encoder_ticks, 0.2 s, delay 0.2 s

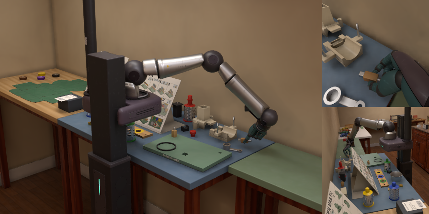R joints 43 82 -24 54 -111 -82 86, 477 -336 920, -19 49 -85, 94 34 -1, 7, tips 16 31 124, 15 62 125, 7 44 66, -10 40 59, -21 40 54. Torso joints 850. Base. Camera -1184 -1457 1759, 66 68 -32, 72 -70 0
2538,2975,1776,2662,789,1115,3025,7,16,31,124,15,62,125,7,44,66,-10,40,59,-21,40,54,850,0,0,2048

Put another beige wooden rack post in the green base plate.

2517,2830,1743,2840,808,1281,2866,0,16,40,122,16,54,123,7,45,65,-10,42,57,-21,42,51,850,0,0,2048
